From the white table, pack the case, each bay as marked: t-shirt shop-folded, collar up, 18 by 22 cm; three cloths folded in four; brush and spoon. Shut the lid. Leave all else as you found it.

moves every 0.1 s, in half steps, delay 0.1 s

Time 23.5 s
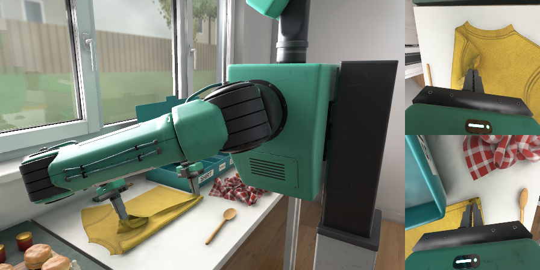C514 R497629511525595482578469446005e556542567 L435624456543585470430552549002e425555383

R498506501498500497500 L492526506495500496500e507508531
R498504501498500497500 L492524503497500495500
R500504500 L497522502498500497500
L498512501499500498500
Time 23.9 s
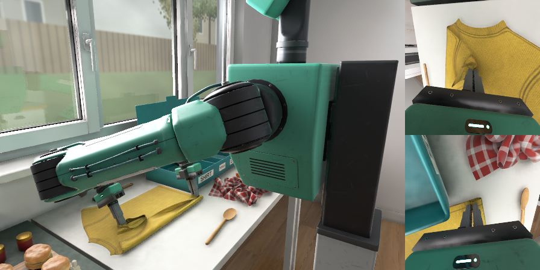C514 R496631511527594480577466446005e555543567 L433630457546582467432557547002e427557388

R502500499
hold
hold
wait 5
R498498501499500498509 L500500500500500500512
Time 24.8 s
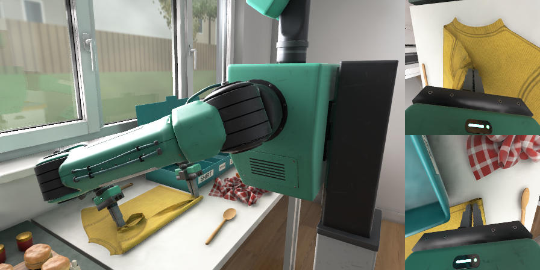C514 R496631511527594480577466446005e555543567 L433631457547582467433557547002e427557389

R497500502499500498521 L497500502500500500524
R495500503 L493498505
R492500506500500500504 L491508504500500500506
R486498508 L487508506
